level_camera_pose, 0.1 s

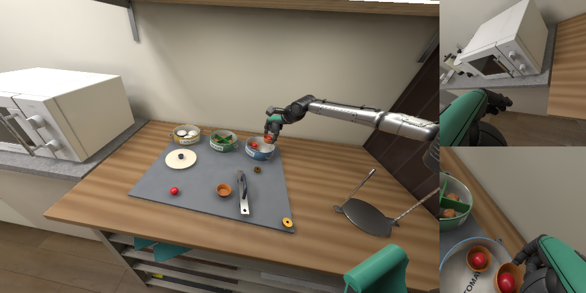R 246 369 586, 0 100 0, -21 0 98, 27, tips 15 18 124, 15 76 126, 6 45 67, -10 41 59, -21 40 54. L -437 147 116, 0 100 0, 52 0 -85, 96, tips 15 12 123, 21 -106 124, 4 -106 125, -13 -107 122, -28 -104 102. Base. Camera 460, 3 59 81, 100 -5 0
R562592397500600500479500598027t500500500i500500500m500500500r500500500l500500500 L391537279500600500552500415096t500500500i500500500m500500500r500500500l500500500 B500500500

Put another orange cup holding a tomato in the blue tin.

R561592396500600500479500598012t501506499i500494499r500499501
